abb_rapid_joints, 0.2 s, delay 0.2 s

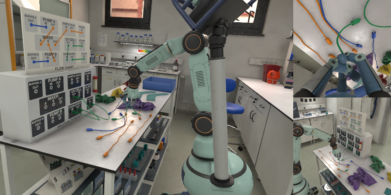R joints 10 -1 115 -13 43 49, 411 -119 86, 18 -22 -96, 62 -73 29, 18, tips 0 31 94, -4 -3 134, 13 -7 112. Torso joints 145. Base. Camera 10 928 455, 27 -93 -25, -95 -29 8
MoveAbsJ [10.1,-1.3,114.8,-13.0,43.3,49.0], vmax, fine, tool0;
g_MoveTo 18.1;
Set_thumb [0.0,31.2,93.8];
Set_index [-3.9,-3.3,134.0];
Set_middle [13.1,-7.0,111.6];
Set_torso [144.8];
Set_base [0.0,0.0,0.0];

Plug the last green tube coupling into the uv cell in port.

MoveAbsJ [13.7,-0.8,121.3,-9.6,36.8,42.7], vmax, fine, tool0;
g_MoveTo 21.8;
Set_thumb [0.0,28.1,101.9];
Set_index [-6.4,-3.6,132.1];
Set_middle [18.1,-10.8,96.4];
